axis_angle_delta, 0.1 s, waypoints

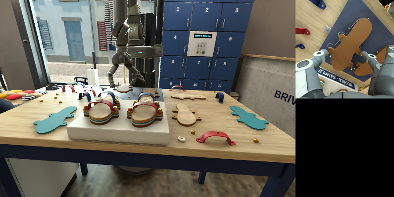R 409 91 77, 0 0 -100, -78 63 0, 103, tips 0 -64 176, 30 121 160, 0 62 178, -30 121 160. Base. Camera 1090 498 284, -88 -32 -36, -35 93 3

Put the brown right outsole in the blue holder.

position: 0.2 -0.2 -2.7; rotation: -0.78 0.63 0.00 4.6; gripper: 9.9; thumb: 0.0 0.2 0.0; index: 0.0 0.0 0.0; middle: 0.0 -0.2 0.0; ring: 0.0 0.0 0.0
base: 0.0 0.0 0.0
